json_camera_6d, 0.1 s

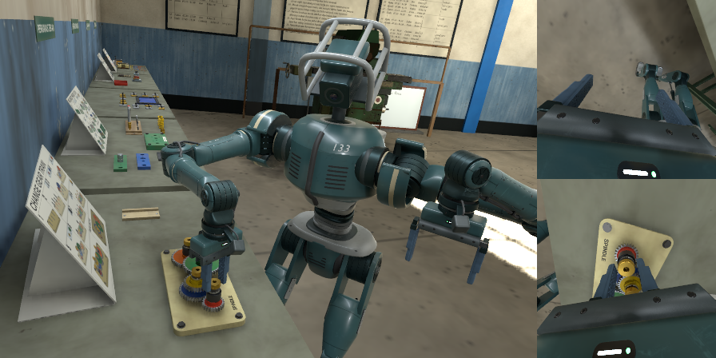R -121 229 858, -10 93 34, -67 19 -72, 35. L 350 176 784, -9 93 35, -83 -27 50, 110. Base. Camera 607, 10 -93 -34
{"right": {"position": [-0.121, 0.229, 0.858], "rotation": [0.736, 0.301, -0.607, -0.670, 0.192, -0.717], "gripper": 0.035}, "left": {"position": [0.350, 0.176, 0.784], "rotation": [-0.557, 0.243, -0.794, -0.825, -0.270, 0.496], "gripper": 0.110}, "base": [0.000, 0.000, 0.000]}

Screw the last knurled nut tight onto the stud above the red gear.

{"right": {"position": [-0.121, 0.229, 0.858], "rotation": [0.964, 0.175, -0.199, -0.246, 0.311, -0.918], "gripper": 0.035}, "left": {"position": [0.350, 0.176, 0.784], "rotation": [-0.557, 0.243, -0.794, -0.825, -0.270, 0.496], "gripper": 0.110}, "base": [0.000, 0.000, 0.000]}
